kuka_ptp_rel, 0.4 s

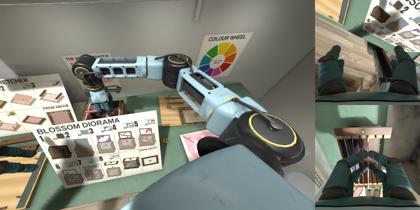R joints 86 18 -86 75 -93 91 85, 528 -47 965, -2 2 -100, -88 47 2, 0, tips 19 -6 130, 19 9 131, -19 9 131, -19 -6 131. L joints 103 64 -72 128 -66 109 -21, 338 217 1125, 0 0 -100, 0 -100 0, 112, tips 19 66 131, 19 -66 131, -19 -66 131, -19 66 131. Torso joints 707. Base. Head -36 51. Camera 115 -44 1401, 51 -38 -77, -59 -80 0

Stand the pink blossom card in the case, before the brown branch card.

R: PTP_REL {A1 0.00, A2 0.05, A3 0.01, A4 0.07, A5 0.00, A6 0.00, A7 0.02}
R: GRIP(20.4)
R: SET_thumb({thumb_x 0.0, thumb_y -10.9, thumb_z 1.4})
R: SET_index({index_x 0.0, index_y 9.6, index_z 0.4})
R: SET_middle({middle_x 0.0, middle_y 8.5, middle_z 0.4})
R: SET_ring({ring_x 0.0, ring_y -12.0, ring_z 0.4})
L: PTP_REL {A1 0.02, A2 -0.02, A3 0.00, A4 0.02, A5 0.02, A6 0.00, A7 0.05}
